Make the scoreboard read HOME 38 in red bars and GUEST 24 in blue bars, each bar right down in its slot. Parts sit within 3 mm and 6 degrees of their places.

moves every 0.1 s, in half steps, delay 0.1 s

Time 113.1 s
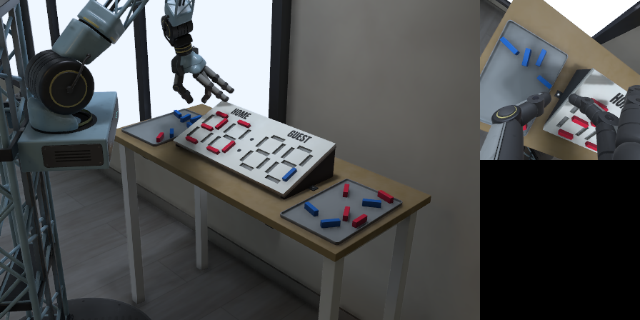C525 R457673748519597514595486472032t500471676i530622660m500527678r470622659e458524654

R464510565489464503500
R462510564489464503500
R464512563490464504500e512556548
R467516563490464504500e509558548
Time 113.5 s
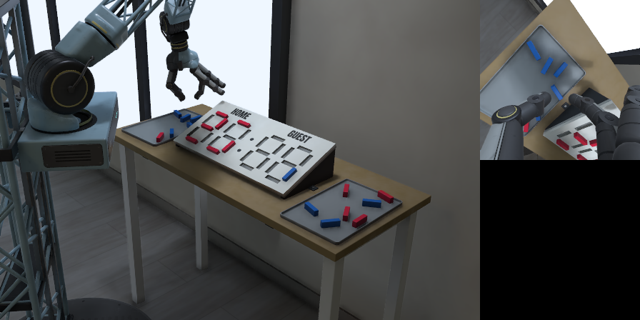C525 R449675763513599509599487502032t500471676i530622660m500527678r470622659e464539665

R465520561490464504500e509562551
R465524561490464507500e508568552
R467528560492464506500
R469534557493466507500
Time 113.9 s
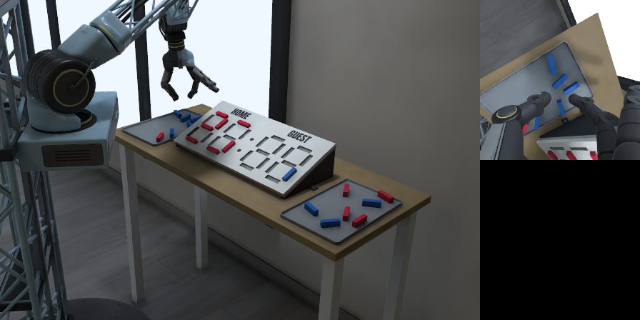C525 R442680775507600504596493529032t500471676i530622660m500527678r470622659e465552676

R472544551494470506500
R479552541496476504500
R483548528497484503500
R490538513
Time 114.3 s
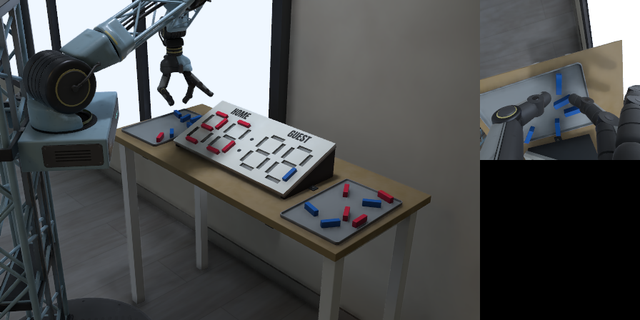C525 R437690784503600500589498545032t500471676i530622660m500527678r470622659e465566685

R497524503
R500514500
hold
hold
